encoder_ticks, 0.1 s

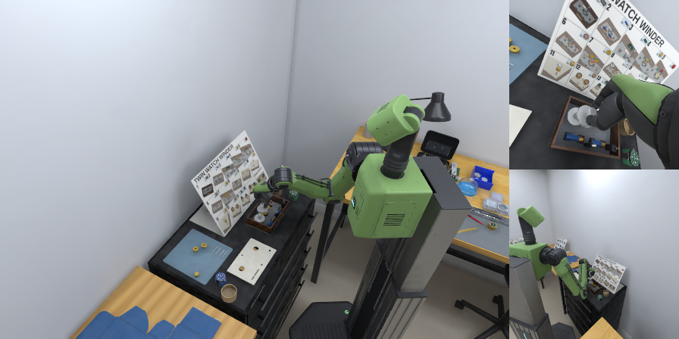R joints 0 24 131 -110 48, 402 -296 1001, -8 4 -100, 72 -69 -9, 5, tips 16 33 124, 16 61 125, 7 45 63, -10 43 55. Torso joints 821. Base. Camera 502 792 2147, -4 -75 -66, -100 4 2
2049,2326,3538,800,2595,5,16,33,124,16,61,125,7,45,63,-10,43,55,821,0,0,2048

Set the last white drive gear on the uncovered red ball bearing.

1999,2389,3536,800,2708,0,17,43,121,17,51,122,7,45,63,-10,43,56,821,0,0,2048
